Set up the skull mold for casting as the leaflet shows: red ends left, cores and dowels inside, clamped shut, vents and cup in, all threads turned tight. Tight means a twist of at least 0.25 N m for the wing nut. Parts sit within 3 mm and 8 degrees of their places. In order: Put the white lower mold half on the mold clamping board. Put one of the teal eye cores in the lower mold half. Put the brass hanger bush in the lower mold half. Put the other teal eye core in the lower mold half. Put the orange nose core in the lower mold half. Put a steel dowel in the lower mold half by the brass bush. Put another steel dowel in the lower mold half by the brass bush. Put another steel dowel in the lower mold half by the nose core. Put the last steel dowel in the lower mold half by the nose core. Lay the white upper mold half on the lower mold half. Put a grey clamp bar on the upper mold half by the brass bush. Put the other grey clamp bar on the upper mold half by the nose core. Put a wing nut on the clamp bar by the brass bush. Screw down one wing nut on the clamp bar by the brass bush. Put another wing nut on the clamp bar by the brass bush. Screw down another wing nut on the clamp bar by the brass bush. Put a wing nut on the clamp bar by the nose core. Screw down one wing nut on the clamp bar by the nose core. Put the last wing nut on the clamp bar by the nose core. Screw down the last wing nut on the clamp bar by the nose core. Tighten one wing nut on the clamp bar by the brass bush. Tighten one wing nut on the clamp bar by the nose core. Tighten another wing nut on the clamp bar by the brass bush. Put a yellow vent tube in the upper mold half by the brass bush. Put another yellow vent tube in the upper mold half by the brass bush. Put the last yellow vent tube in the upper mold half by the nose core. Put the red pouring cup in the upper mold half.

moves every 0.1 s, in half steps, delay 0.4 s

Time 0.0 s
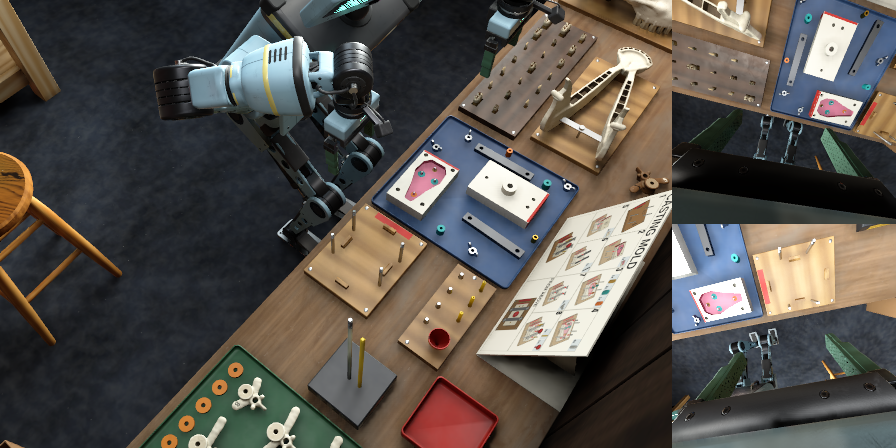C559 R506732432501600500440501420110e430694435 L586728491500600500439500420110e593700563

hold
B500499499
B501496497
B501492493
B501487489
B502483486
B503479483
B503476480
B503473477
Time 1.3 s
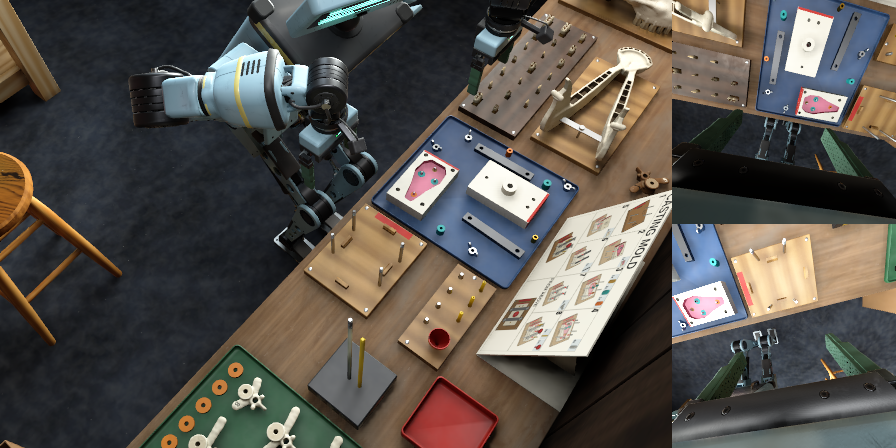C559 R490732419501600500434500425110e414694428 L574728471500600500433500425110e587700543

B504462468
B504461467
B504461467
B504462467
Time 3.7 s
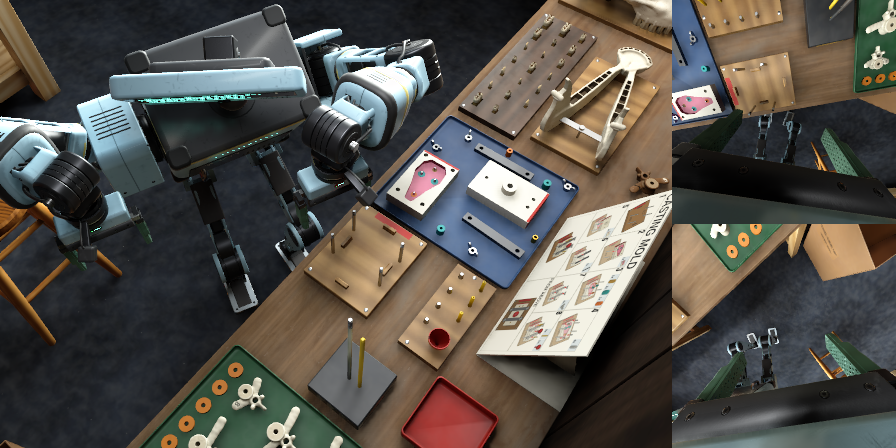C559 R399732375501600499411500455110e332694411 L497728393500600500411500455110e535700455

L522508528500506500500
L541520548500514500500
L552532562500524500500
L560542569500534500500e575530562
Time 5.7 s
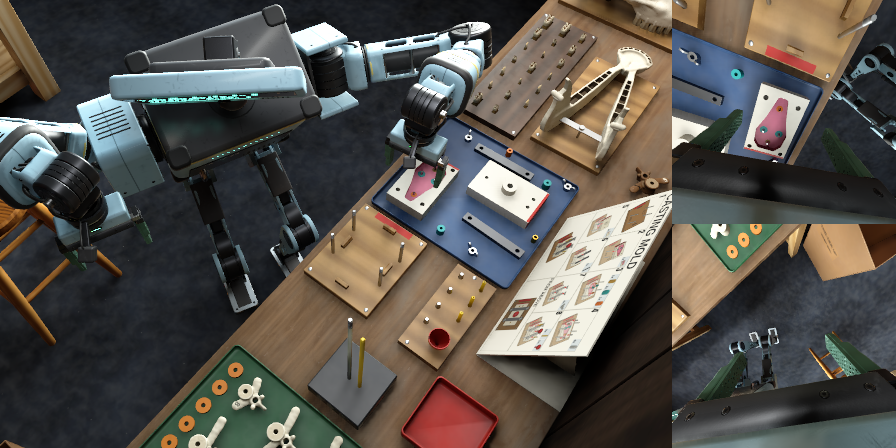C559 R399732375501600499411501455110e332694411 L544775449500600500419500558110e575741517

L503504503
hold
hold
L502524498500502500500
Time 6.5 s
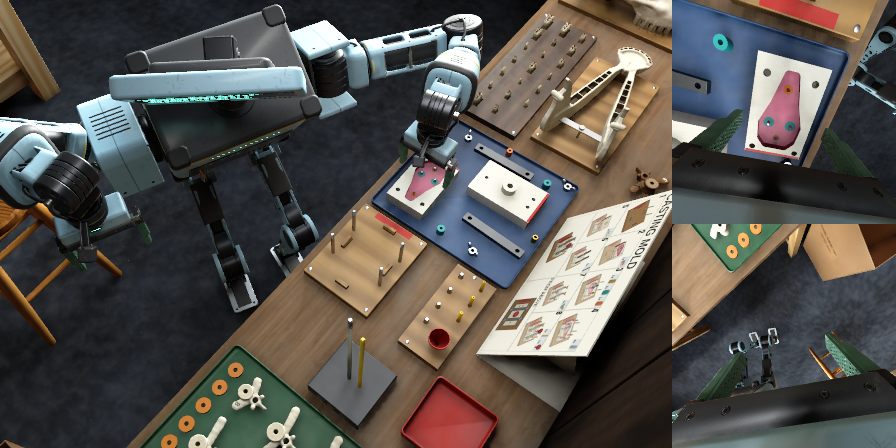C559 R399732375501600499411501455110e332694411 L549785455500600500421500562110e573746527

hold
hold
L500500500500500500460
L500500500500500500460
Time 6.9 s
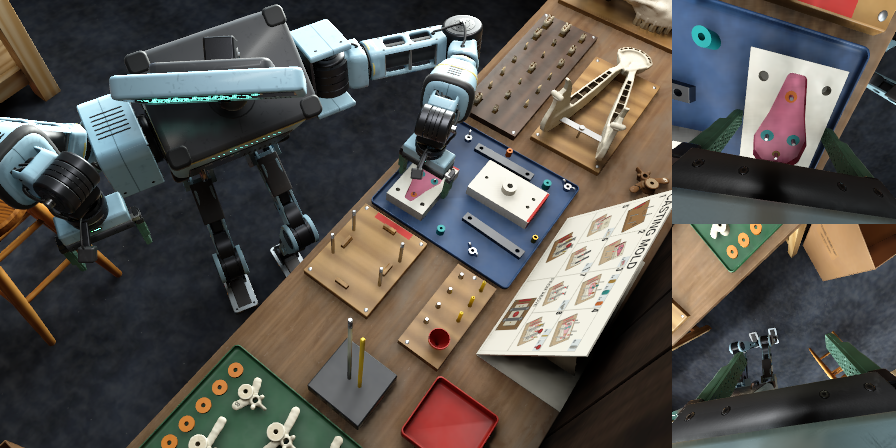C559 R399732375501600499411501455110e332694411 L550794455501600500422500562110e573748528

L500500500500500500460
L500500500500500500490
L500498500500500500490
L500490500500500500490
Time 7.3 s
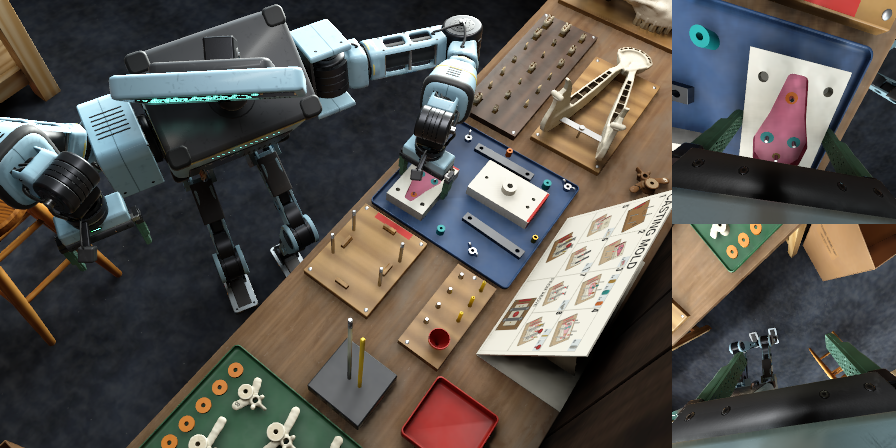C559 R399732375501600499411501455110e332694411 L550794454501600500422500562102e573748528

L500480498
L491468486
Re500500500 L479458470e509476457
L467442452
L459430441
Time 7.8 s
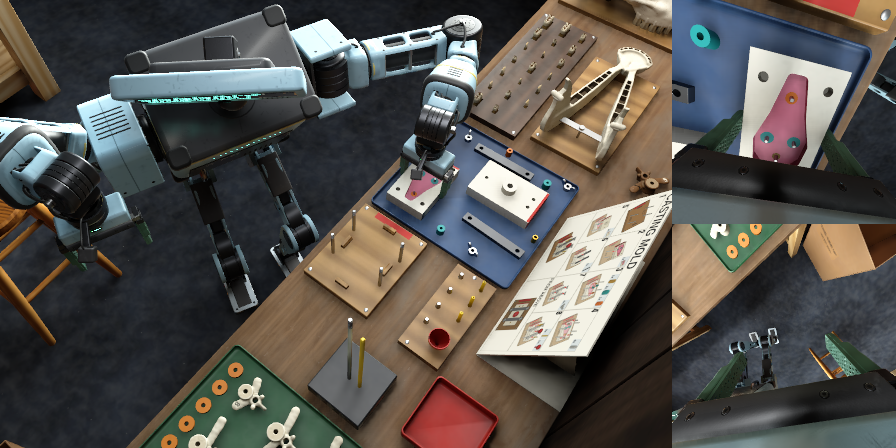C559 R399732375501600499411500455110e332694411 L550792454500600500422500562102e573748527

L453426434
L453428432
L453438434e489454410
L455450434500502500500e484456417
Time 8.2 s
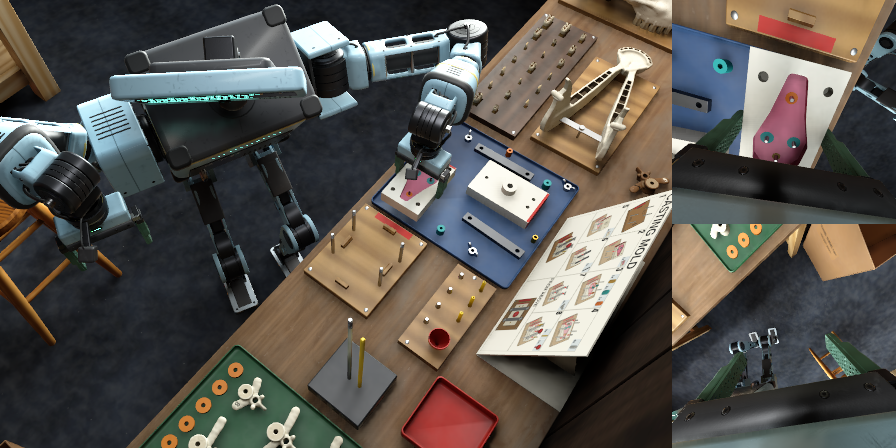C559 R399732375501600499411500455110e332694411 L542780444501600500422500562102e575742514

L450468427e479464412
L444486420498502500500e474474409
L442498418e470484408
L447504423e468488417
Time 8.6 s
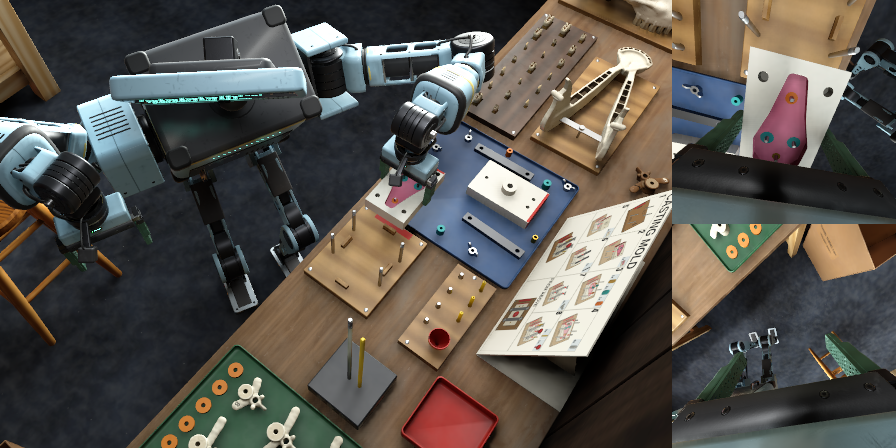C559 R399732375501600499411500455110e332694411 L532768429501600501422500563102e573732494

L458518439e474500436
L471536459e483508457
L480560472e492520471
L485574477
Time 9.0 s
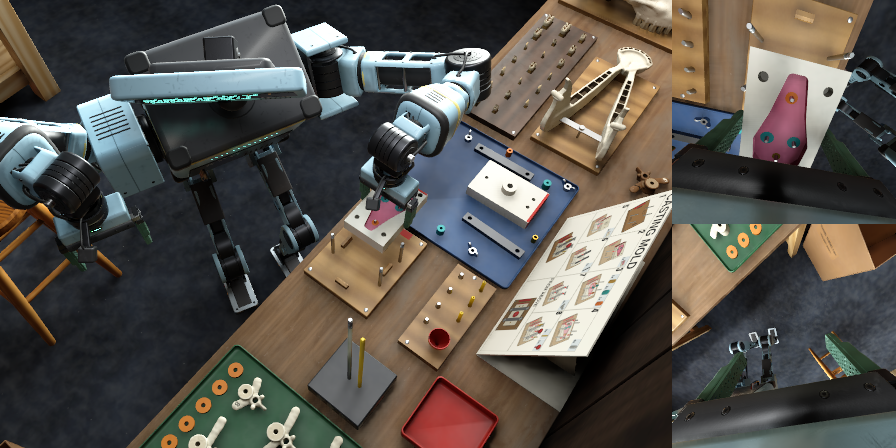C559 R399732375501600499411500455110e332694411 L520768413500600500422500563102e567728475

L488566484
L492544490
L495520495
hold
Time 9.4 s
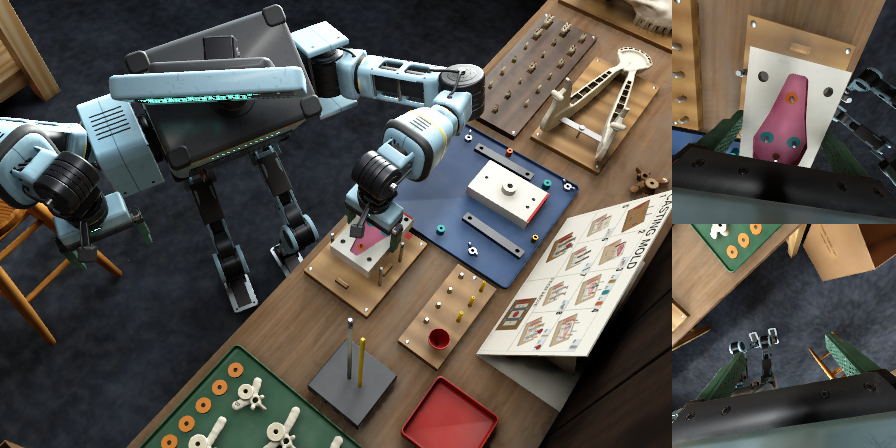C559 R399732375501600499411500455110e332694411 L515782406500600500422500563102e564732467

hold
hold
hold
L500498500
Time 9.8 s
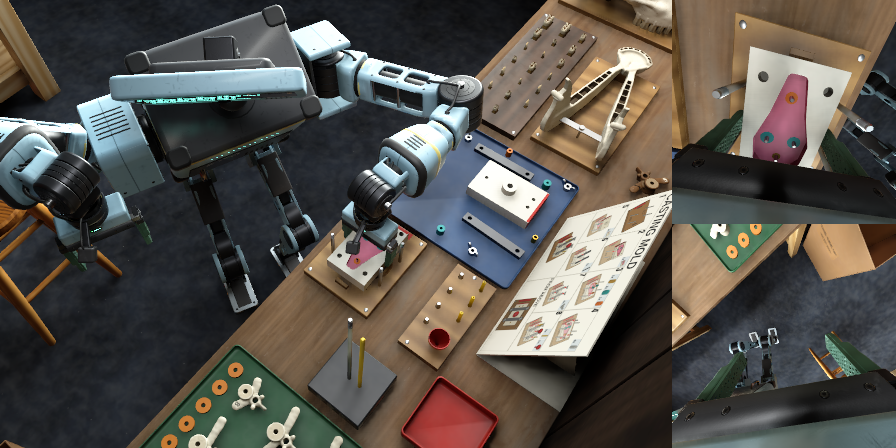C559 R399732375501600499411501455110e332694411 L514786405500600500422500563102e564735465

L496502501500502500500
L494506499
L496508499
L498508500
L500506502
L500506502
L500508500
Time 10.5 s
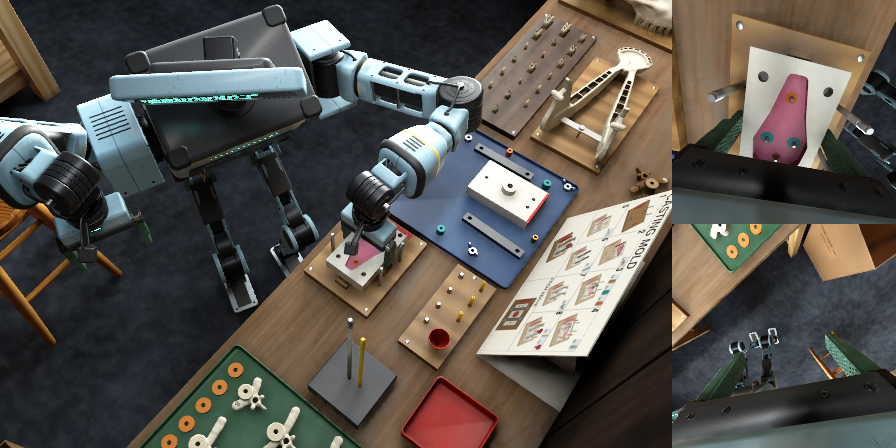C559 R399732375501600499411501455110e332694411 L514788405500600500423500564102e564736464

L500508500
L500506500
L500504500
hold
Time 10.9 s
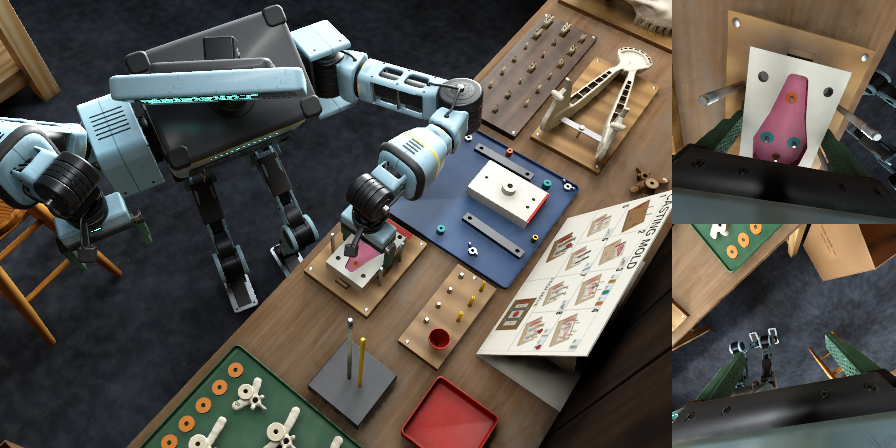C559 R399732375501600499411501455110e332694411 L514790405500600500423500564102e564737464

hold
L500498500
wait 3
L500500500500500500510
hold
hold
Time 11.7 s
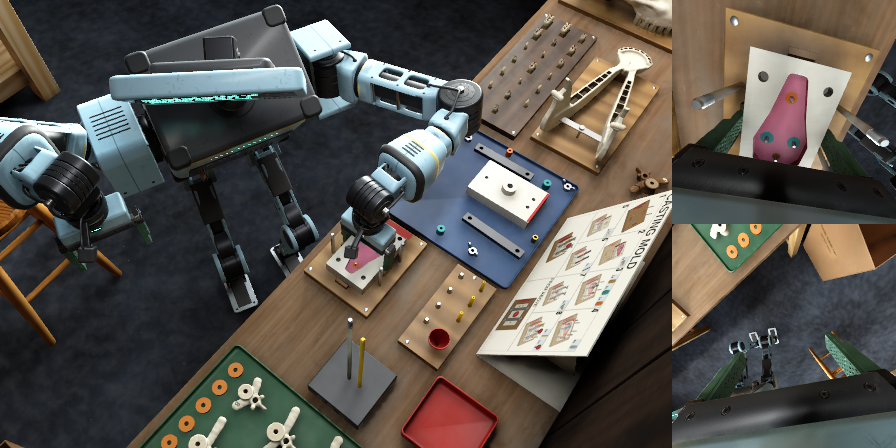C559 R399732375501600499411501455110e332694411 L514791405500600500423500564102e564738464

L500494500
L500484502
L503462503
L509442504500500500460
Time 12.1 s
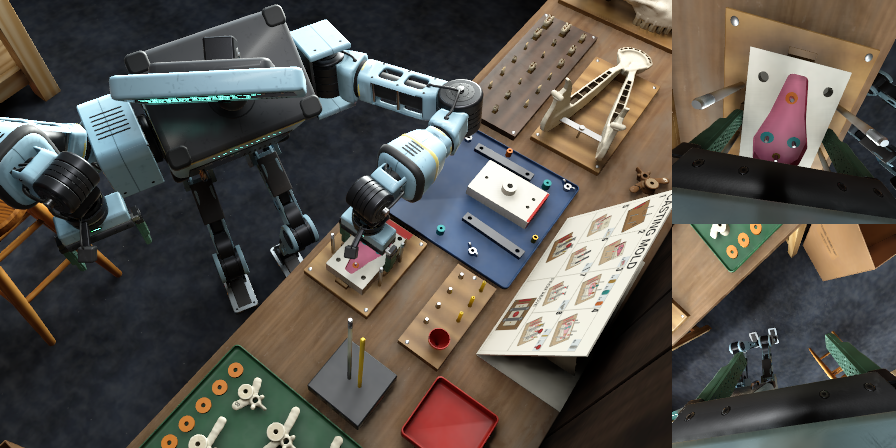C559 R399732375501600499411501455110e332694411 L514791405500600500423500564110e564738464

L518426506500500500460
L527418511500500500460e503464522
L538436516500500500460e509472531
L552466522500500500460e517492539
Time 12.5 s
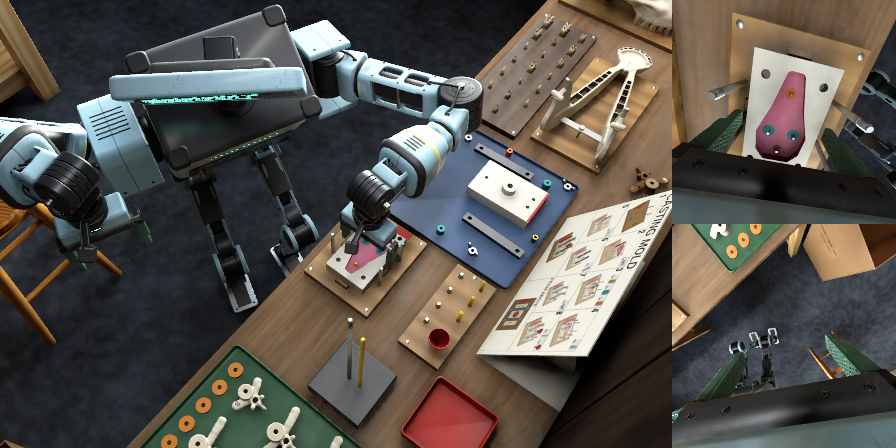C559 R399732375501600499411501455110e332694411 L515783406500600500423500564106e564735465

L570502530502500500468e525510552
L583530535e532528563
L590548538e532532571
L592554539
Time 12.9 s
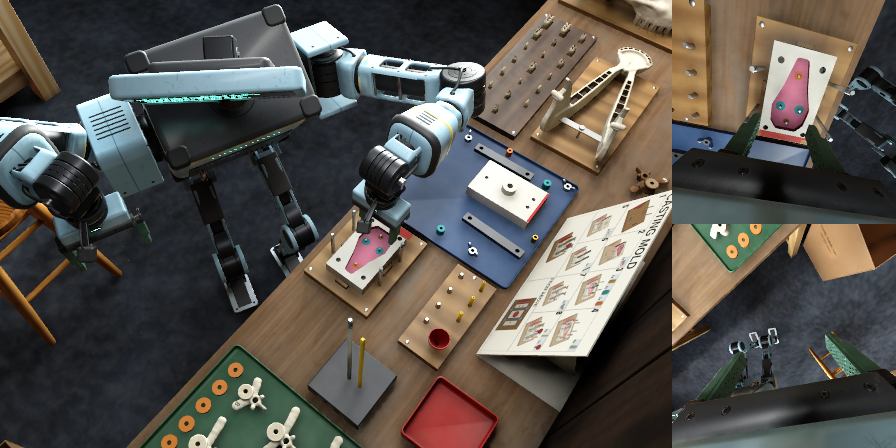C559 R399732375501600499411501455110e332694411 L525770410500600500423500564041e566730472

L590552538
L586552537
L570542532
L550530522
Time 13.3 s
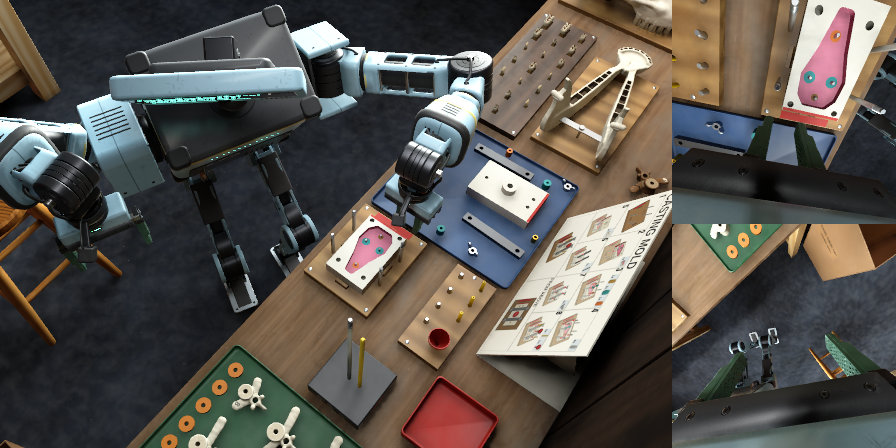C559 R399732375501600499411501455110e332694411 L544780418500600500423500564031e573736486

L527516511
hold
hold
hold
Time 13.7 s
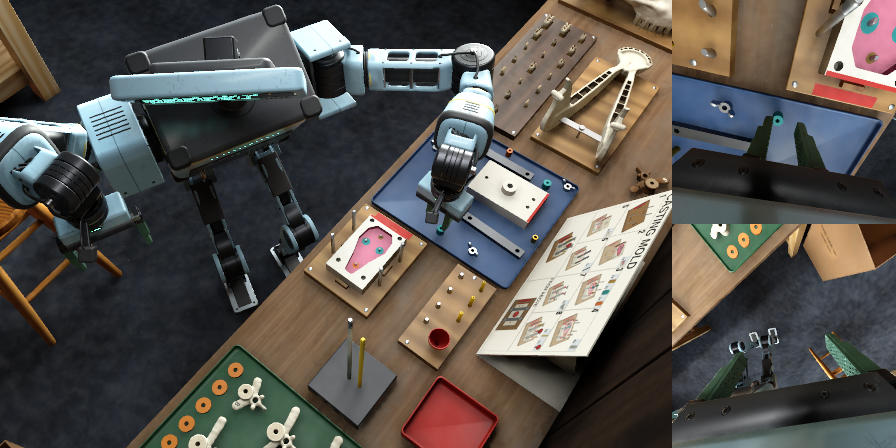C559 R399732375501600499411501455110e332694411 L557788423500600500423500564031e575743498

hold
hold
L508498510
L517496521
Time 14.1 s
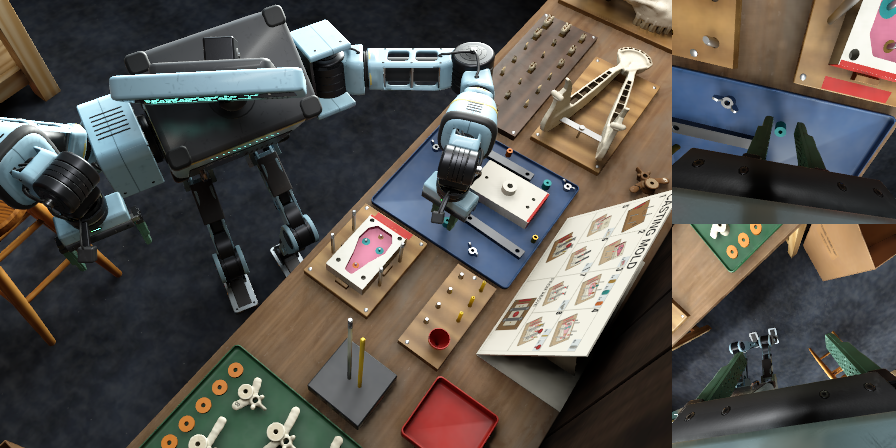C559 R399732375501600499411501455110e332694411 L558788424500600500423500564031e575743498

L522496526
L520500524
L514502515500500502500
hold
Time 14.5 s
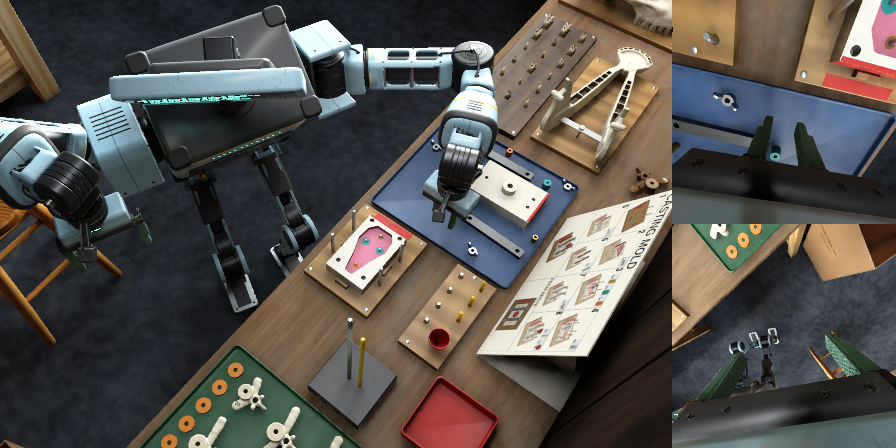C559 R399732375501600499411501455110e332694411 L560788426501600500423500564031e576743501

L500500500
hold
L500500502500498500500
L509496512500482500500
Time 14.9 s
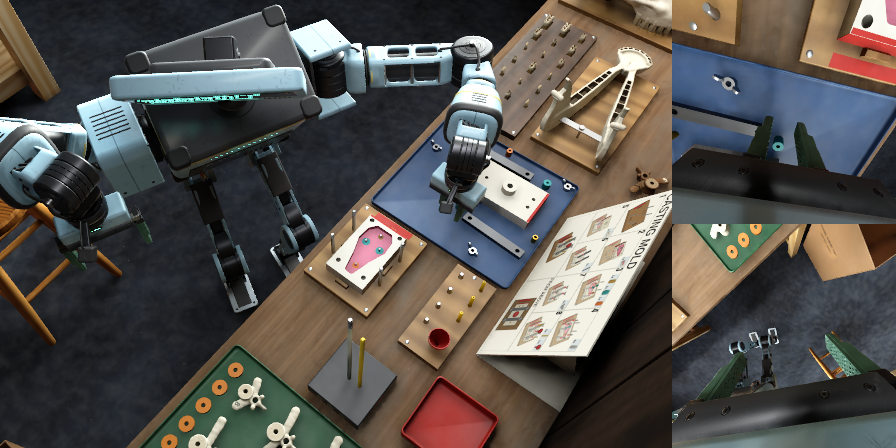C559 R399732375501600499411501455110e332694411 L563788429500600500423500564031e576744505

L517492523500462498500e498496527
L526494533500434498500e498496537
L529498541500414500500e497500544
L527504539500424500500
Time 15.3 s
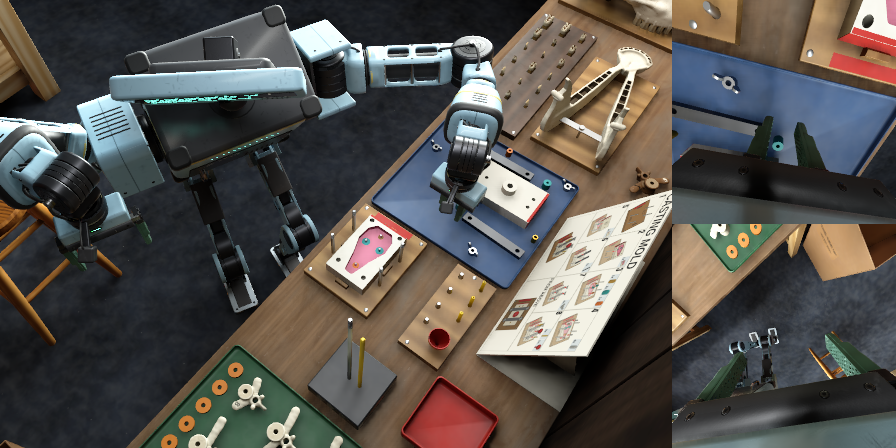C559 R399732375501600499411501455110e332694411 L564788431500600500417500556031e576744506

L523506530500448500500
L512506518500474500500
L503502505
L500500500
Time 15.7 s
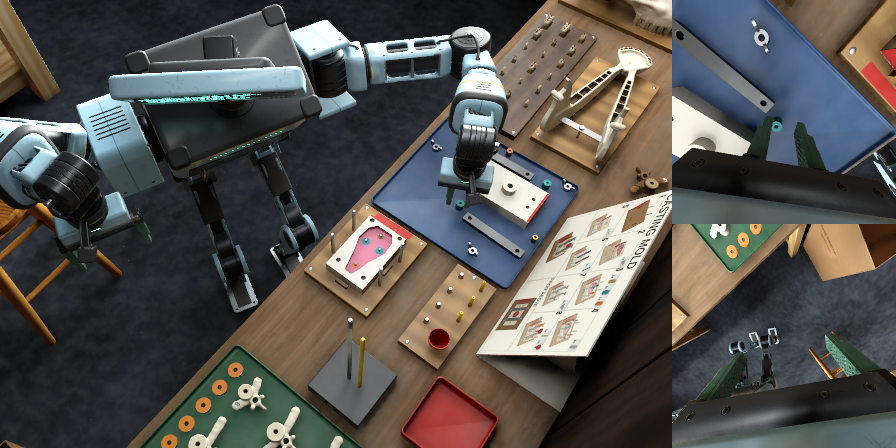C559 R399732375501600499411501455110e332694411 L570788439500600500400500507031e575744514

L502500500502500500500
L500500500
hold
L500502500
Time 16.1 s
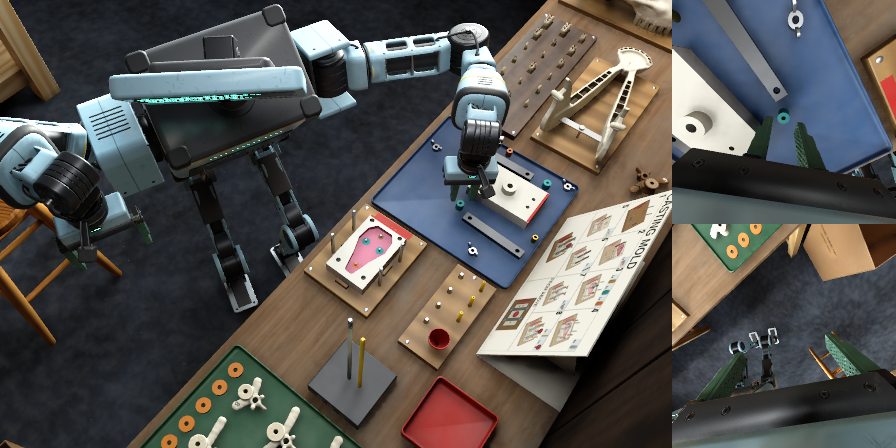C559 R399732375501600499411501455110e332694411 L571788440500600500400500499031e575745517

L500514500
L500528500
L500534500
L500530500
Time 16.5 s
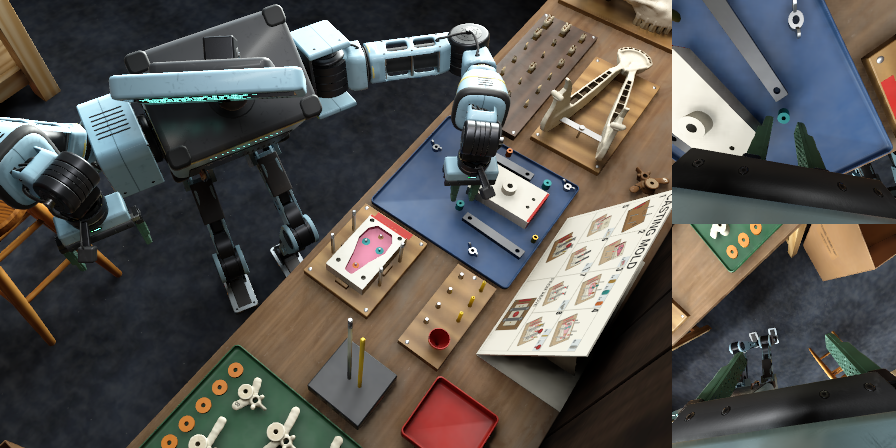C559 R399732375501600499411501455110e332694411 L571788440500600500400500499031e575745516

L500518502
hold
hold
L500498498500500500469
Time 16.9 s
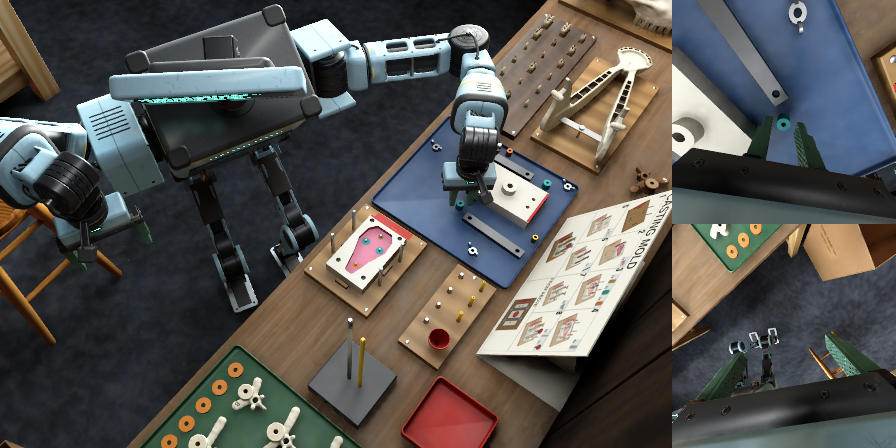C559 R399732375501600499411501455110e332694411 L571794440500600501400500499031e575746517

hold
L500500500
hold
L500498500
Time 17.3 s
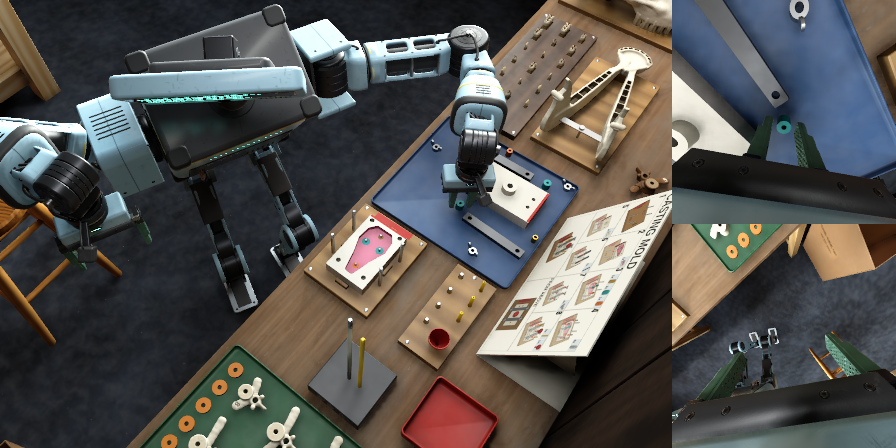C559 R399732375501600499411501455110e332694411 L571795440500600500400500499025e575747517

L500490500
L498480498
L488472490
L473466479
L454458469
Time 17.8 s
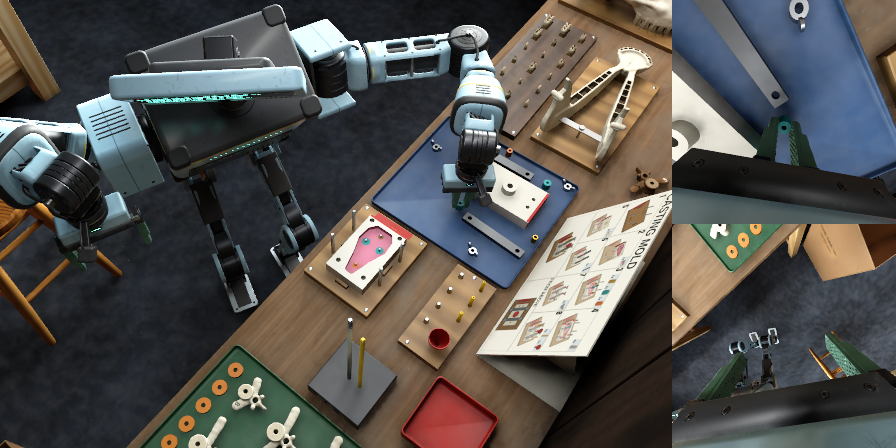C559 R399732375501600499411501455110e332694411 L571795440500600501400500499017e575747517

L440454460e500472451
L428464450
L421482445
L418492442
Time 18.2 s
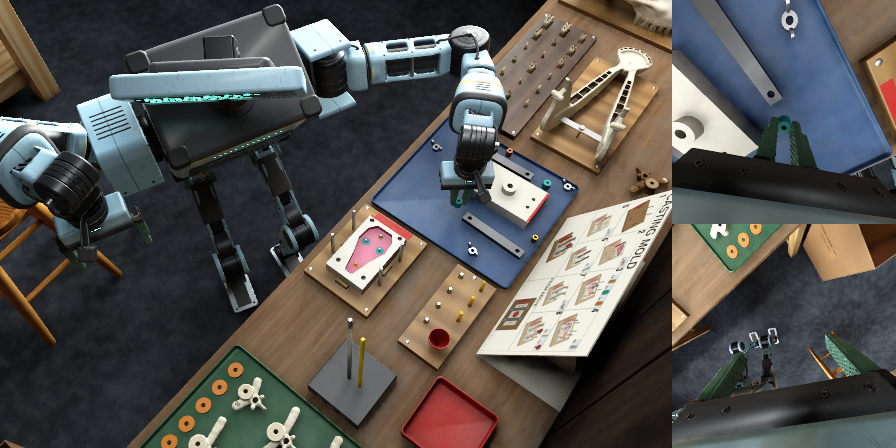C559 R399732375501600499411500455110e332694411 L567788437500600500400500499017e576744512

L414496441
L413496439e482478416
L414496441
L418500442
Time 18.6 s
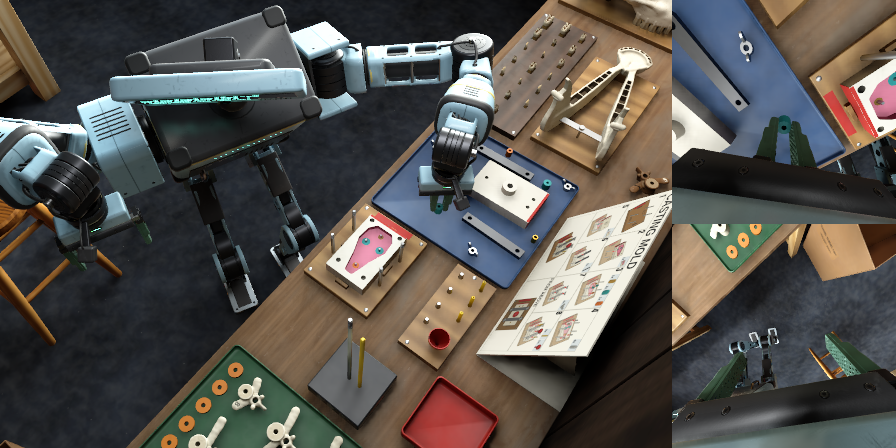C559 R399732375501600499411500455110e332694411 L549782425501600501400501499017e575739496

L423506447
L442508459
L464510475
L483508489
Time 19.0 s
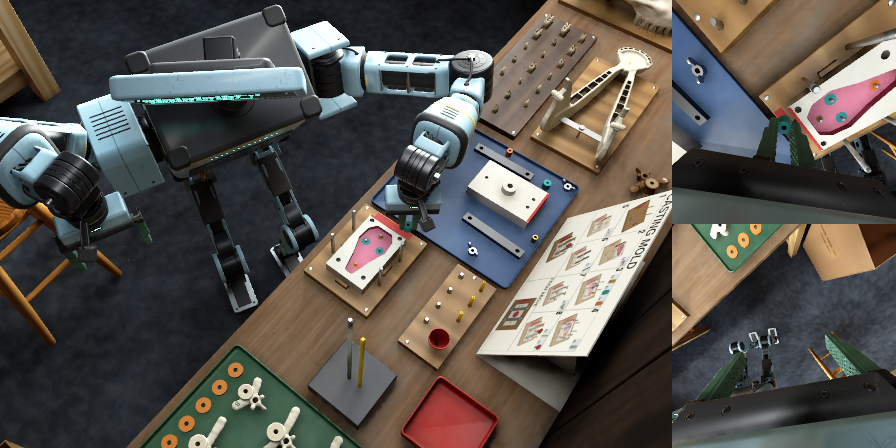C559 R399732375501600499411500455110e332694411 L532781414500600501400500499017e570736478

hold
hold
hold
L500502500
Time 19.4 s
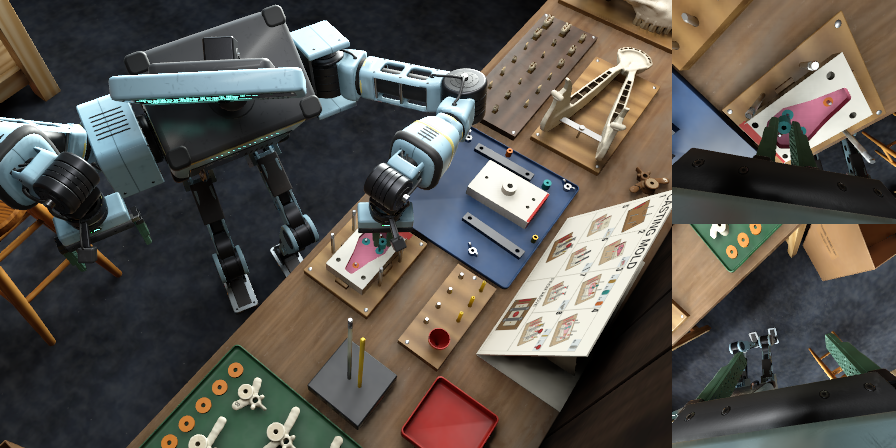C559 R399732375501600499411500455110e332694411 L521783406500600501400500499017e566736469

L502504500
L502508500
L502510500
L500512500
L500512500
